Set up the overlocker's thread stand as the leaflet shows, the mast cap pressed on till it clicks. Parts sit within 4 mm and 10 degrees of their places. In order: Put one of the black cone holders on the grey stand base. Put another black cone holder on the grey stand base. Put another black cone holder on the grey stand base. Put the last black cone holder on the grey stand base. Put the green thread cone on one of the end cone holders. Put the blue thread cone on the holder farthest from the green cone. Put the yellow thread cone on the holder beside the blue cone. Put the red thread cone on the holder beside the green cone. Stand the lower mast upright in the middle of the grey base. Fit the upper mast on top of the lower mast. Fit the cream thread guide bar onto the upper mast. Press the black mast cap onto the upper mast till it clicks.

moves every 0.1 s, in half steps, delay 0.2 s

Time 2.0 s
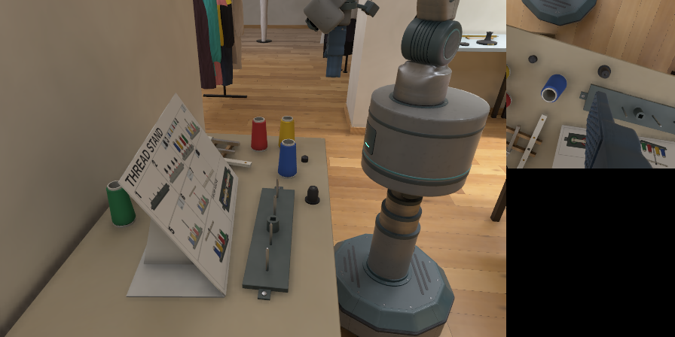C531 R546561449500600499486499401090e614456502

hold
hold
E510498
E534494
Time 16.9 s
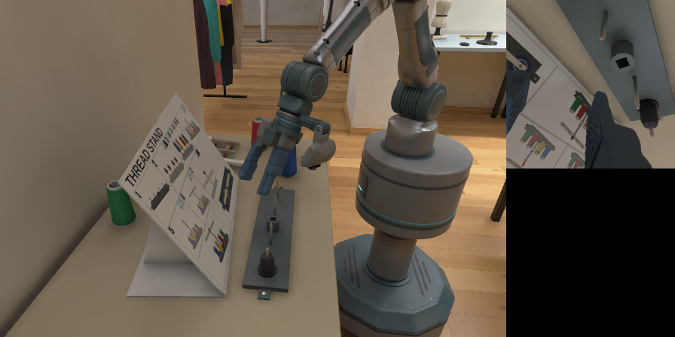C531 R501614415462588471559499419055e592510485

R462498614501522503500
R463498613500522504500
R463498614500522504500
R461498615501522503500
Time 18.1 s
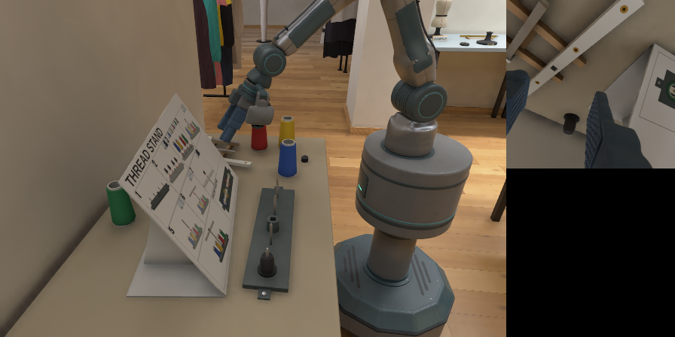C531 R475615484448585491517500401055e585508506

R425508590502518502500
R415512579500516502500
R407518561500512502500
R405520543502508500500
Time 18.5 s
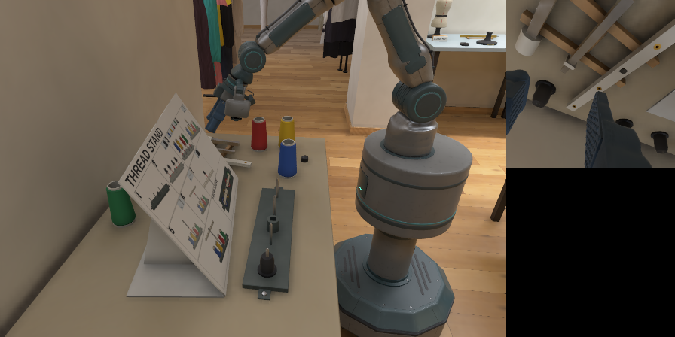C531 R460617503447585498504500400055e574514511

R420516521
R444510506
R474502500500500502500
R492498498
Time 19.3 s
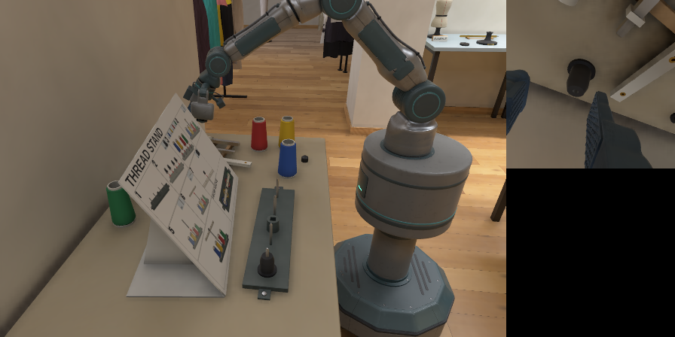C531 R440622511447585501499500400055e560525513

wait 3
R494508500
R486522500
R474542500
R468550502
R468548502
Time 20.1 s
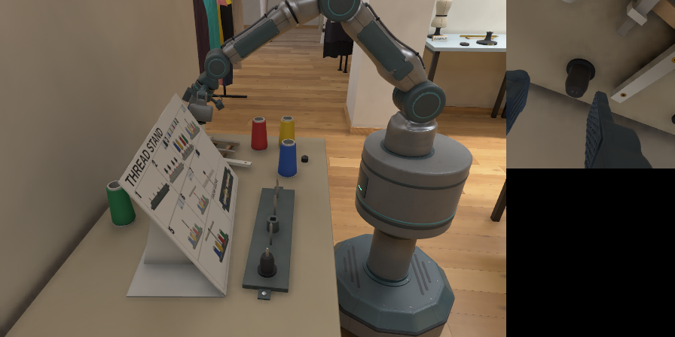C531 R438625511447585501499500400055e557529513

R474538504
R484528502
R490518502
R496508500
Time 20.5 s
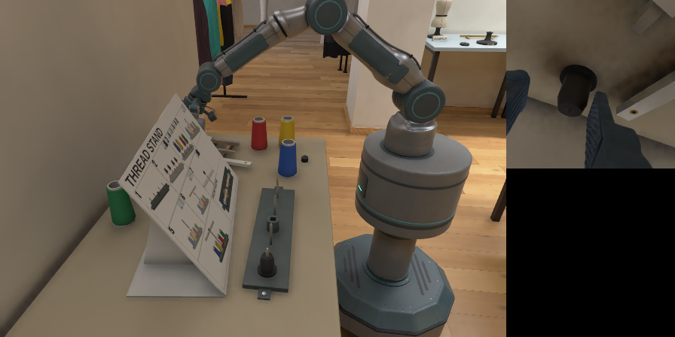C531 R431635511447585501499500400055e550537513

hold
R502498502
R502498502500500502460
R502498502500500502460
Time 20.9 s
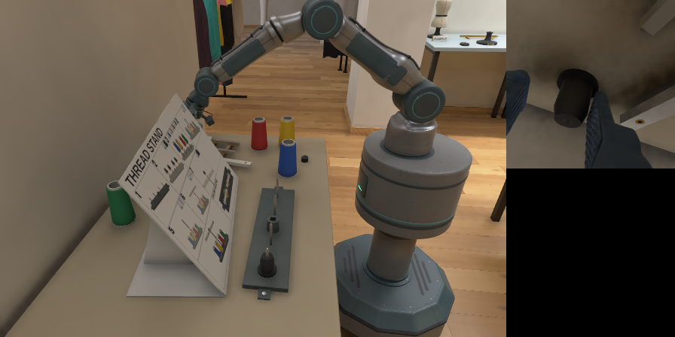C531 R430637511447585501499500400055e549538513

R502496500500500500460
R502496500500500500460
R502496500498500500473
hold
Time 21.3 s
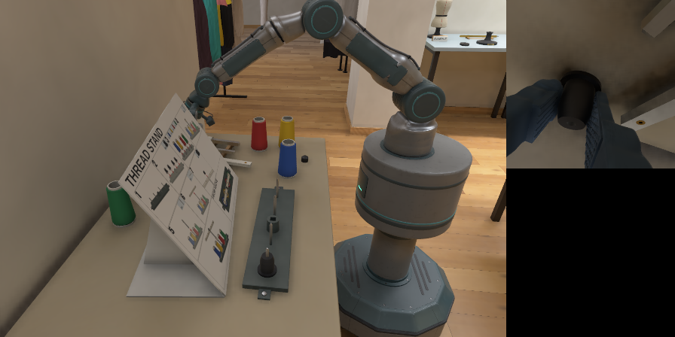C531 R430637512447585501499500400027e549538513

hold
hold
R502478500
R506454500
R520424498498498502500
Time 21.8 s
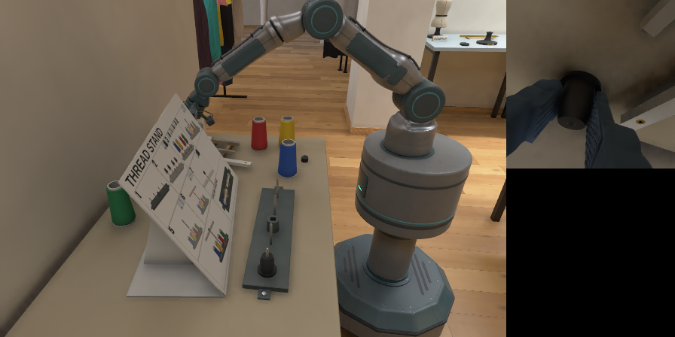C531 R430637512447585500499499400027e550537513

R534408494496496500500
R546398488494496500500
R554402480494496500500
R562410468496494500500
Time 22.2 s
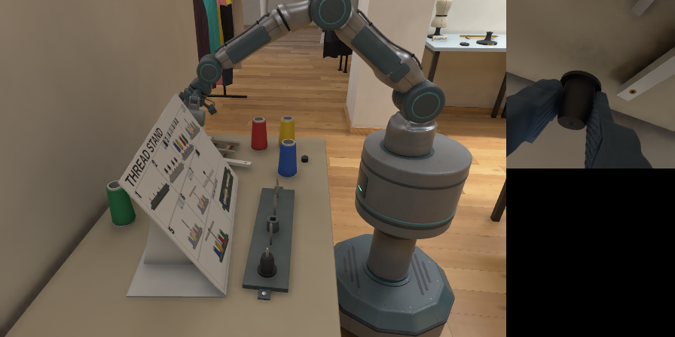C531 R435621511446584498501498400027e559527514

R566416457498492500500
R569430443498488500500
R572446433498486500500
R571464418498486498500
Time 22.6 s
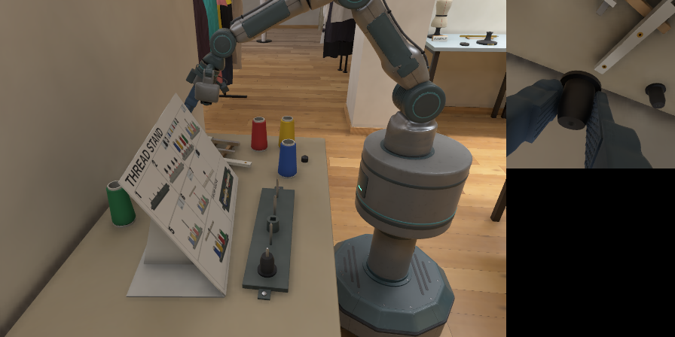C531 R447603503445583493505495400027e574515512

R566476409500484498500
R561492404500482498500
R558502403500482500500
R556510400500482500500
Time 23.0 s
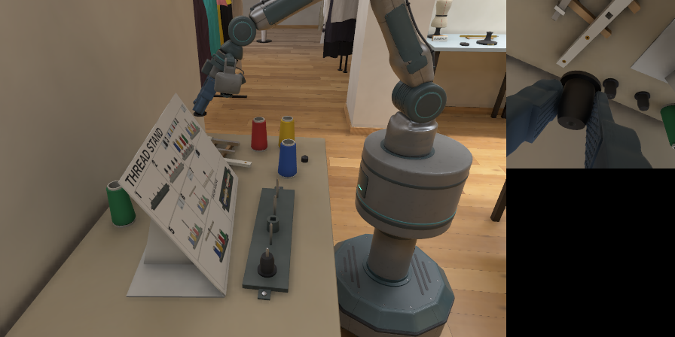C531 R461597486447584487516495401027e585509507

R553512398500480500500
R552518399500480498500
R552520400501480498500
R550520400502480501500
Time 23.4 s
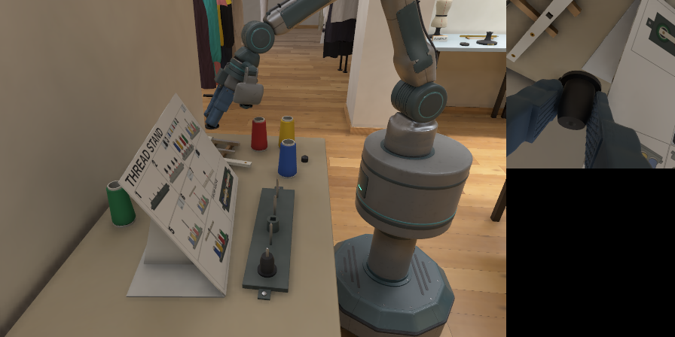C531 R472600465449584481529496404027e589507502

R551520401502480501500
R552520400500480500500
R552520400500480500500
R552520401500480500500
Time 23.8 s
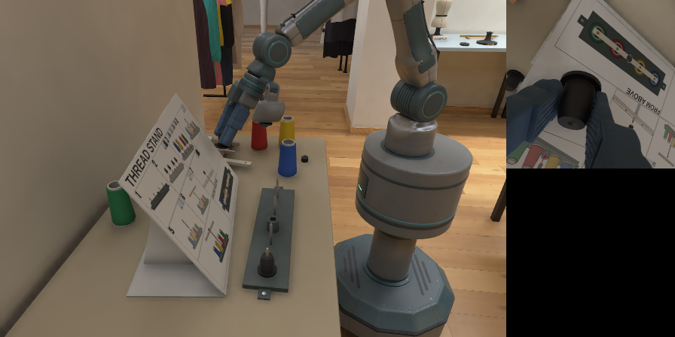C531 R484605442452584475543498410027e591507495

R552518401500480500500
R551518400500480500500
R551516400500480500500
R553516401500482500500
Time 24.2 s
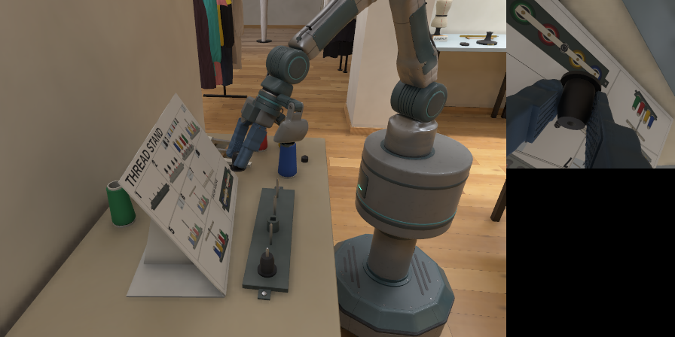C531 R493609423455584470554499416027e591509488

R553516401500482500500
R551514403500482500500
R547516410500482500500
R537510429500486500500
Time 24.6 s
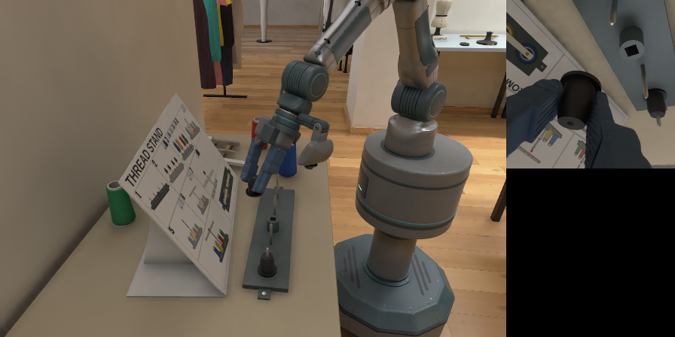C531 R503613403459585466564500423027e592512479

R528508452500490500500
R514500477
hold
hold
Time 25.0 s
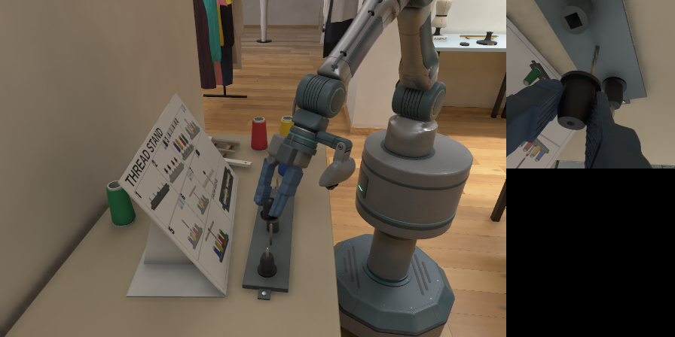C531 R510616389463585463571500429027e592515474

hold
hold
hold
R503496503
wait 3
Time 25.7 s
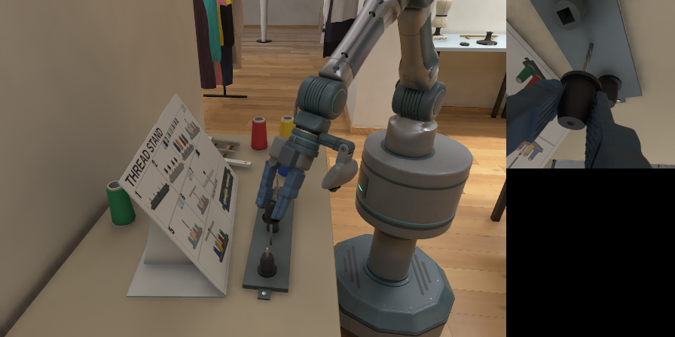C531 R510616389463585463571500429027e592515474

R501508501499500501500
R500518500
R500524500499500501500
R500520500
R501528501
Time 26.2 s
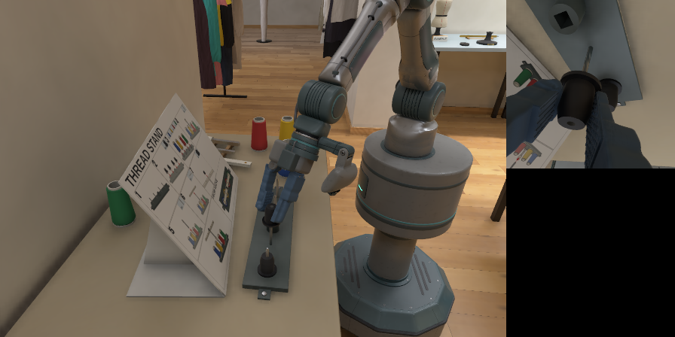C531 R510619389462584462571500429027e590516473

R501538501
R501550501
R501550501
R503540503
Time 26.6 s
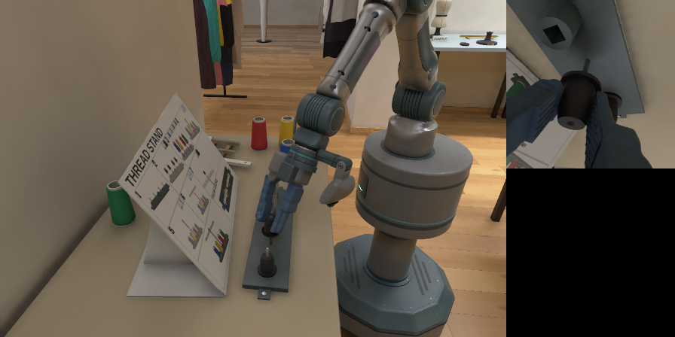C531 R510627389462584462571500429027e588518470

R503524503
R503510503
hold
R501498501
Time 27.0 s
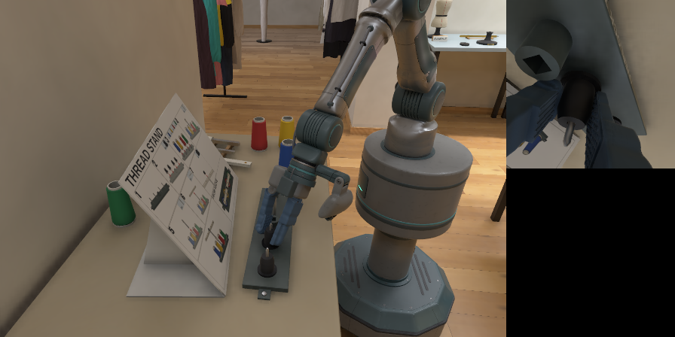C531 R510634389462584462571500429027e586521468

hold
R501498501500500500513
hold
hold
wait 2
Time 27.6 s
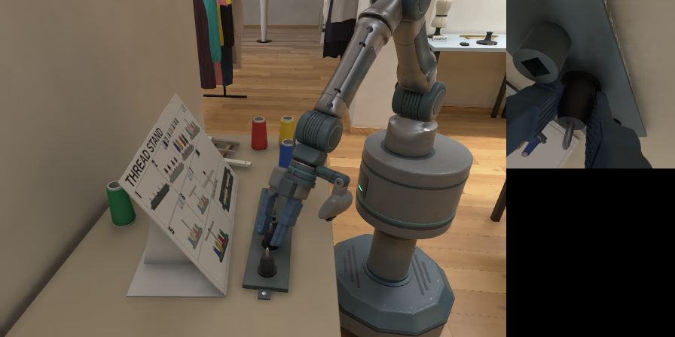C531 R510634389462584462571500429040e586521468

hold
R511480506
R520460514
R528432528499498501500
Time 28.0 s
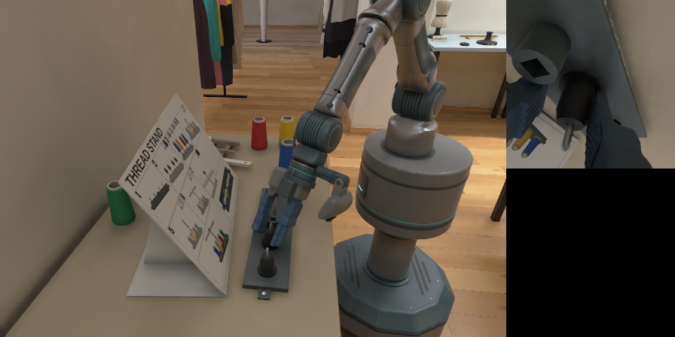C531 R510634389462584462571500429040e586520468

R528416540499496501500
R515406552497490500500
R501404561497486500500
R486408570497484500500
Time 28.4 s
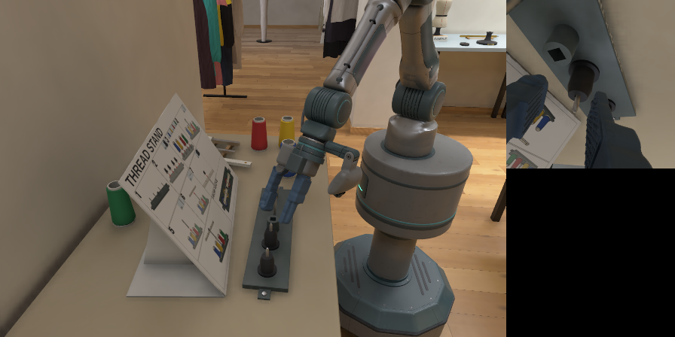C531 R515618396463584460573499432040e595511479

R483414577497484500515
R474422581496486501500
R469428586496488501500
R460436590497490502500
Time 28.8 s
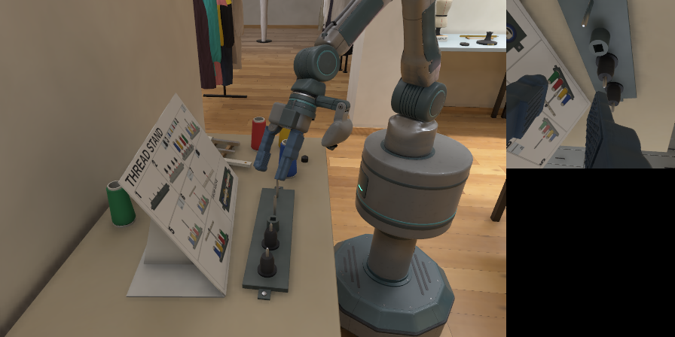C531 R511600412467582453580498440043e600505492

R454442593497490502500
R449450594497492502500
R445458594497494502500
R442466595497494502500
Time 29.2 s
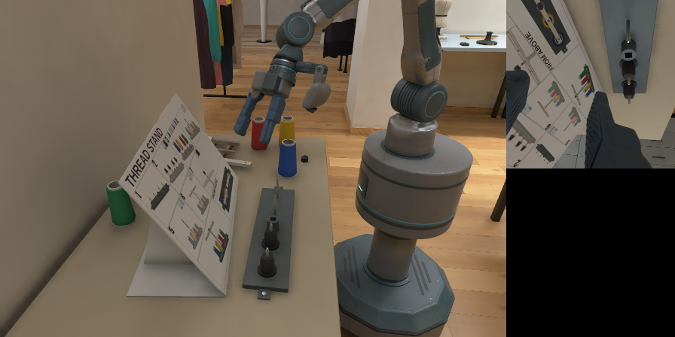C531 R501589430470580449584497446055e601503501

R440472595497496502500
R437482595498496504500
R433490594498496504500
R429500591498496504500
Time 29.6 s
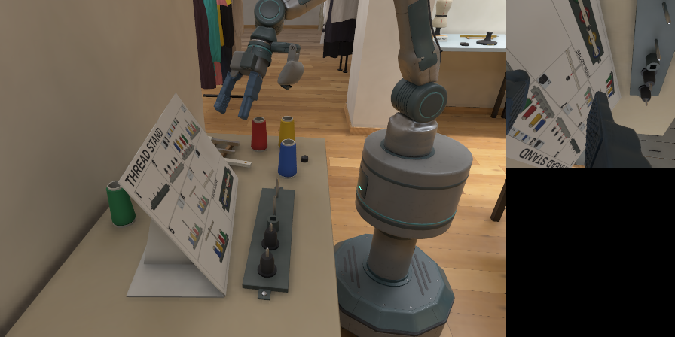C531 R488583450471578445586497450055e596504506

R426512587
R424524580498498504500
R421536572497496504500
R417548560497494504500
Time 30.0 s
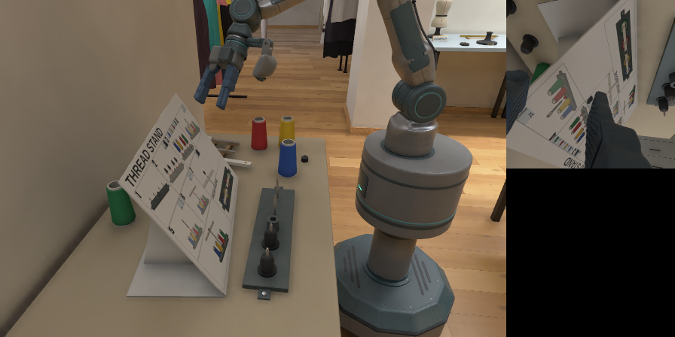C531 R473585468471577443588498452055e583509511

R415558548499494503500
R416566534499494503500
R418570524499494503500
R417574512499492503500
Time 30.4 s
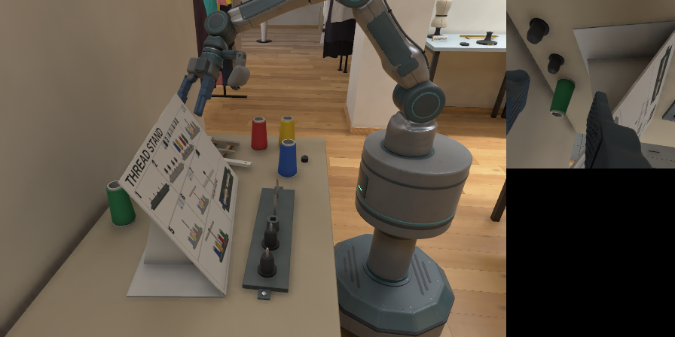C531 R455597478473576441590499457055e564522516

R419578501499492503500
R422578491497492503500
R429574487497490503500
R445558486499492503500
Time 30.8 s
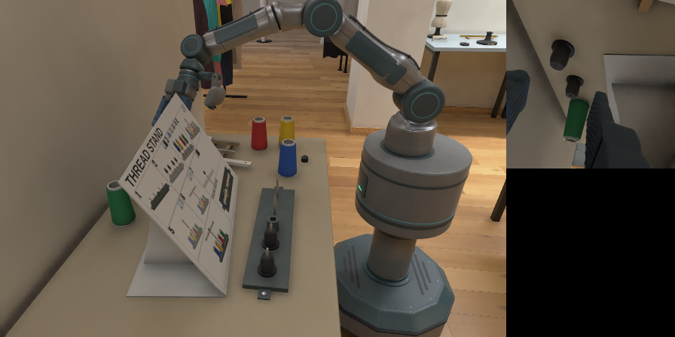C531 R438614479476575439593499463055e546542517

R463540488499496503500
R484514491
R497502497
hold
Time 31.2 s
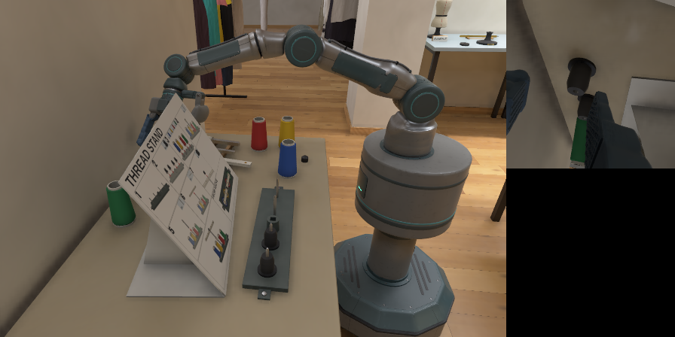C531 R429623477478575437594500467055e537559516

R503496501500500500500
hold
hold
hold
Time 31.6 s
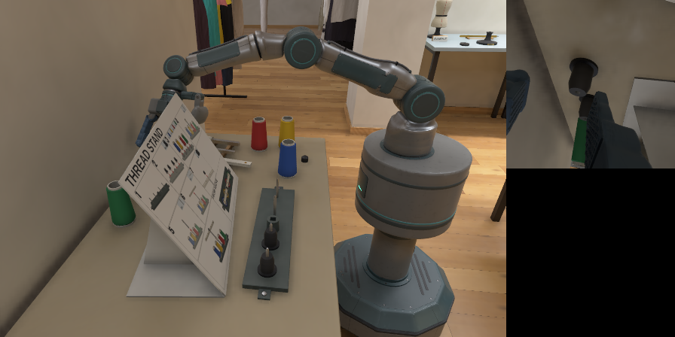C531 R429623476478575437594500467055e537559516

hold
hold
R504496499
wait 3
R501508491500500500491
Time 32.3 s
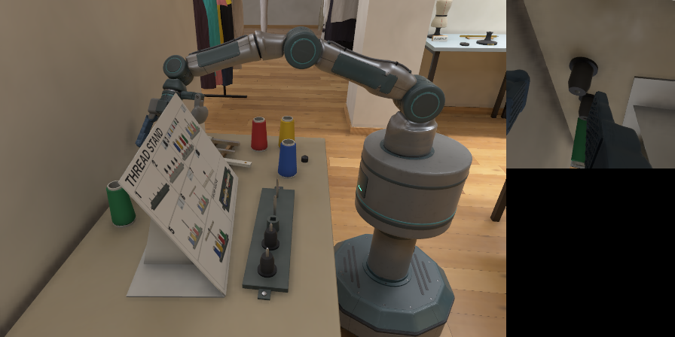C531 R429623476478575437594500467055e537559516

R497522480503500501500
R493536469
R492540465
R492540467500498500500
R492532471
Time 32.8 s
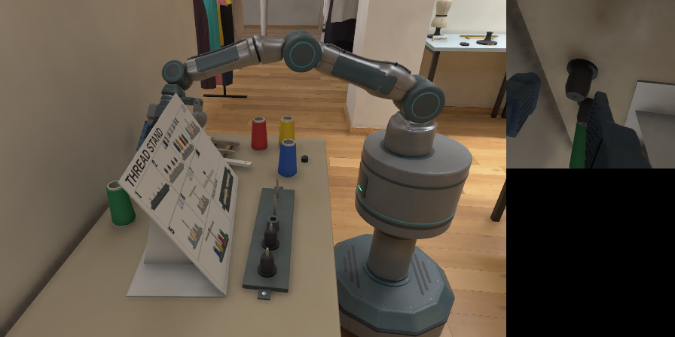C531 R428629471478575438594500467046e535563513

R493524479
R497516484
R499506492
hold
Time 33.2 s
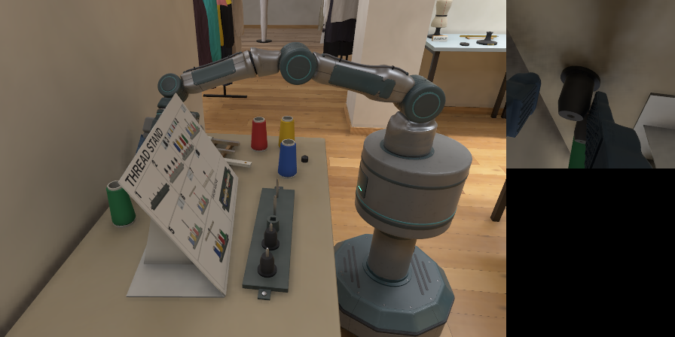C531 R425635466479575438595500468046e533570510

hold
R503496503500500500460
R503496501500500500460
R504498501500500500460
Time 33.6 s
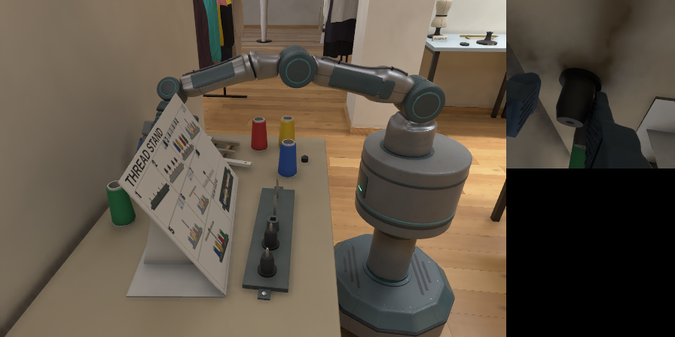C531 R425636465479575438595500468046e533571510

R504496501500500500465
hold
hold
hold
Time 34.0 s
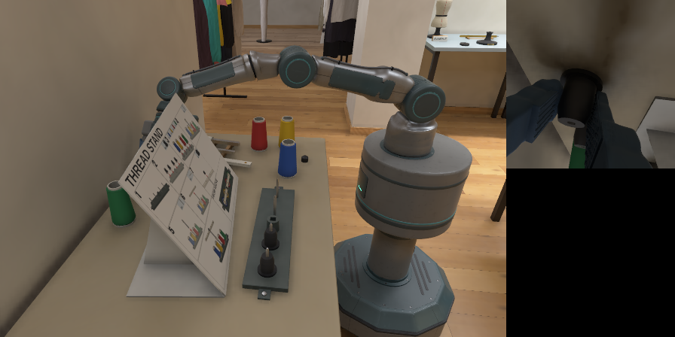C531 R425636465479575438595500467027e533571510

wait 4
R505498502
hold
hold
hold
R505478509
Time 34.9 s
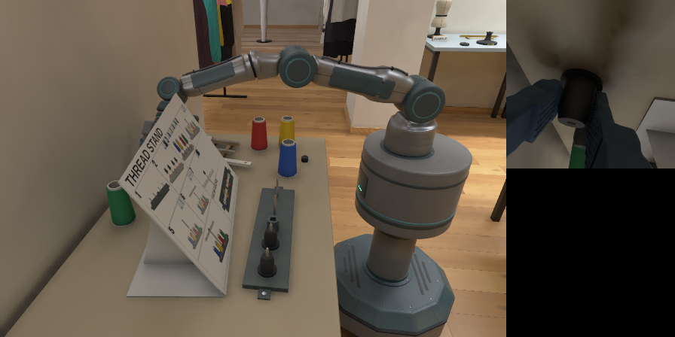C531 R425636465479575438595500468027e533571510

R511456519
R517428536
R522418545500504500500
R526422544500516500500
R536436534500528500500
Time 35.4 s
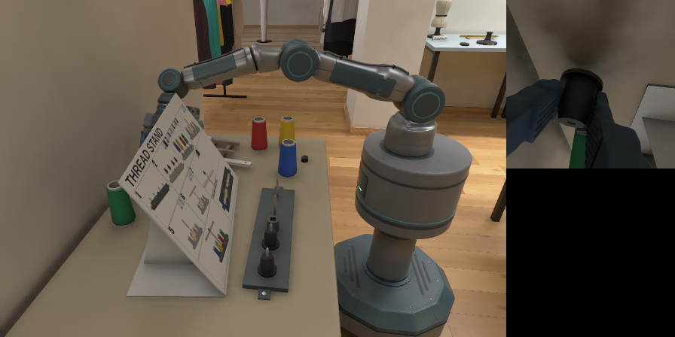C531 R427627470478575438594500467027e536561513

R552446527500534500500
R566448524500538500500
R581452519502540499500
R594456513502540499500
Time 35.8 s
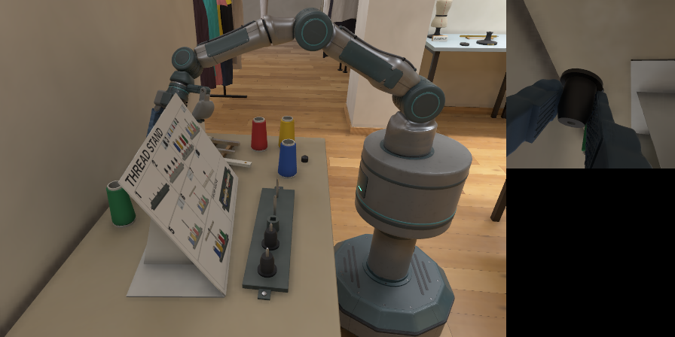C531 R435614477466575443586500449027e551536515

R602462503502540499500
R608464496502538499500
R607466482501538499500
R604468471501538498500
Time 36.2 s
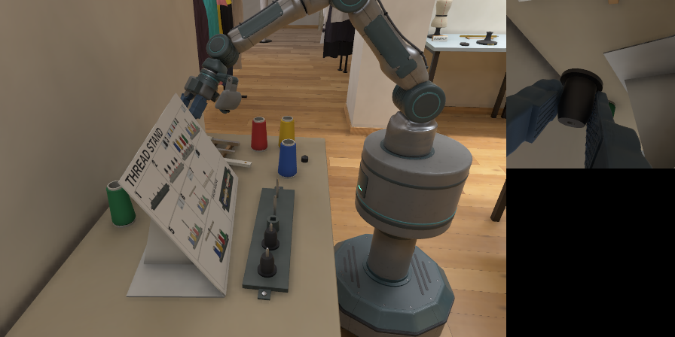C531 R454606479450574455567500426027e575514512

R593476459501534498500
R581484454501530498500
R569490454499524497500
R558496455498520499500
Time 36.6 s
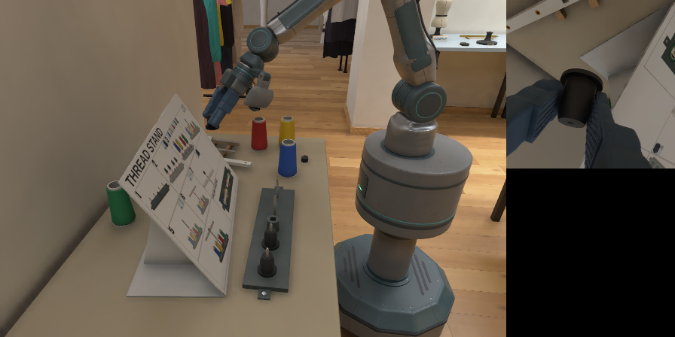C531 R474600473441575470546501411027e595504507

R549500458498516499500
R548504457500514500500
R549506454500514500500
R549512449500512500500
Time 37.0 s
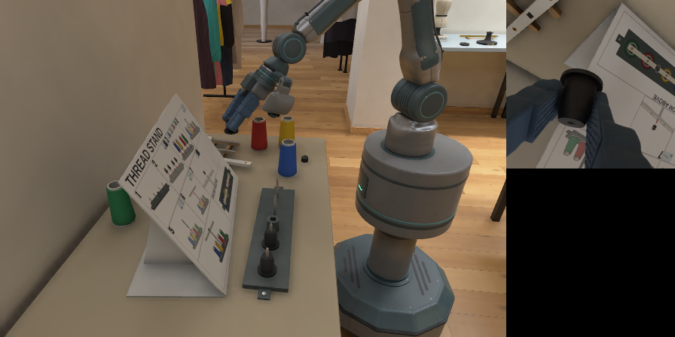C531 R485600463437575478533500406027e603502504

R548518448498510499500
R555526441498512499500
R565534431500514500500
R571538423500512502500
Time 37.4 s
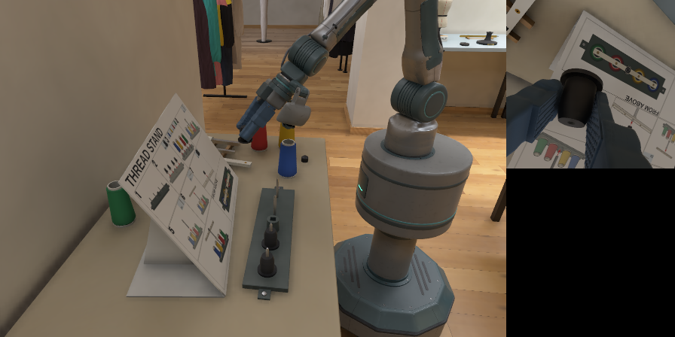C531 R495603453436575483526500403027e606502500

R570542426498512500500
R557538442498510500500
R542528459498506500500
R524514478
